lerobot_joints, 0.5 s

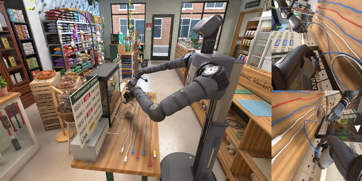R joints 42 63 -54 83 114 -41 -112, 602 -347 962, 64 0 -77, 0 100 0, 1, tips 18 35 106, 19 57 108, 6 45 62, -10 44 56, -22 42 51. L joints 58 17 -79 88 36 -41 -24, 592 -81 961, 64 1 -77, -1 100 0, 1, tips 18 -35 107, 18 -58 108, 7 -45 63, -10 -43 56, -22 -42 51. Torso joints 799. Base. Camera 388 901 1526, 10 -91 -41, -99 -11 0
{"right_j1.pos": 42.2, "right_j2.pos": 62.8, "right_j3.pos": -54.3, "right_j4.pos": 82.8, "right_j5.pos": 114.0, "right_j6.pos": -40.9, "right_j7.pos": -112.1, "right_grip.pos": 2, "right_thumb_x.pos": 17.5, "right_thumb_y.pos": 34.7, "right_thumb_z.pos": 106.4, "right_index_x.pos": 19.0, "right_index_y.pos": 57.0, "right_index_z.pos": 108.2, "right_middle_x.pos": 6.4, "right_middle_y.pos": 45.4, "right_middle_z.pos": 62.3, "right_ring_x.pos": -10.5, "right_ring_y.pos": 43.7, "right_ring_z.pos": 55.9, "right_little_x.pos": -22.0, "right_little_y.pos": 41.8, "right_little_z.pos": 50.8, "left_j1.pos": 58.1, "left_j2.pos": 17.0, "left_j3.pos": -79.1, "left_j4.pos": 88.0, "left_j5.pos": 36.3, "left_j6.pos": -41.5, "left_j7.pos": -24.2, "left_grip.pos": 1, "left_thumb_x.pos": 17.8, "left_thumb_y.pos": -35.3, "left_thumb_z.pos": 106.8, "left_index_x.pos": 18.4, "left_index_y.pos": -57.5, "left_index_z.pos": 107.7, "left_middle_x.pos": 6.5, "left_middle_y.pos": -45.4, "left_middle_z.pos": 62.9, "left_ring_x.pos": -10.3, "left_ring_y.pos": -43.1, "left_ring_z.pos": 56.1, "left_little_x.pos": -21.8, "left_little_y.pos": -41.6, "left_little_z.pos": 51.1, "t1.pos": 799.3, "forward.pos": 0.0, "left.pos": 0.0, "turn_left.pos": 0.0}

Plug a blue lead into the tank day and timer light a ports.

{"right_j1.pos": 42.2, "right_j2.pos": 62.8, "right_j3.pos": -54.3, "right_j4.pos": 82.7, "right_j5.pos": 114.0, "right_j6.pos": -41.0, "right_j7.pos": -112.2, "right_grip.pos": 0, "right_thumb_x.pos": 18.5, "right_thumb_y.pos": 43.8, "right_thumb_z.pos": 101.5, "right_index_x.pos": 20.4, "right_index_y.pos": 48.1, "right_index_z.pos": 103.1, "right_middle_x.pos": 6.4, "right_middle_y.pos": 45.6, "right_middle_z.pos": 62.5, "right_ring_x.pos": -10.4, "right_ring_y.pos": 43.7, "right_ring_z.pos": 55.0, "right_little_x.pos": -21.5, "right_little_y.pos": 41.7, "right_little_z.pos": 50.8, "left_j1.pos": 59.2, "left_j2.pos": 16.0, "left_j3.pos": -79.5, "left_j4.pos": 85.2, "left_j5.pos": 39.1, "left_j6.pos": -39.6, "left_j7.pos": -26.5, "left_grip.pos": 0, "left_thumb_x.pos": 18.8, "left_thumb_y.pos": -43.7, "left_thumb_z.pos": 101.8, "left_index_x.pos": 20.4, "left_index_y.pos": -48.5, "left_index_z.pos": 101.7, "left_middle_x.pos": 6.6, "left_middle_y.pos": -45.4, "left_middle_z.pos": 61.9, "left_ring_x.pos": -10.3, "left_ring_y.pos": -43.7, "left_ring_z.pos": 55.6, "left_little_x.pos": -21.8, "left_little_y.pos": -42.6, "left_little_z.pos": 50.1, "t1.pos": 799.3, "forward.pos": 0.2, "left.pos": 0.0, "turn_left.pos": 0.0}
